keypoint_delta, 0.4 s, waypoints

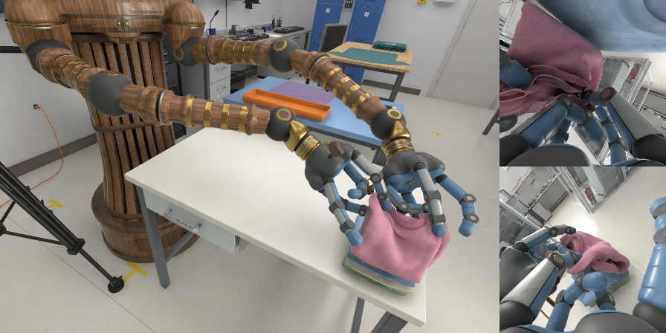R 296 362 397, 73 37 -57, -36 92 14, 1, tips 0 -13 180, 139 0 161, 1 8 176, 26 0 113. L 384 365 340, 3 36 -93, 31 88 35, 2, tips 0 5 176, -26 0 113, -2 -16 180, -52 0 179. Base. Camera 1231, 4 57 82, 100 -6 0

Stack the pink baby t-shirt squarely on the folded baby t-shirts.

R502509504498505502501497501t500512493i499500500m499493496r500500500 L502510503497496499500504502t500496498i500500501m502513493r500500500 B500500500
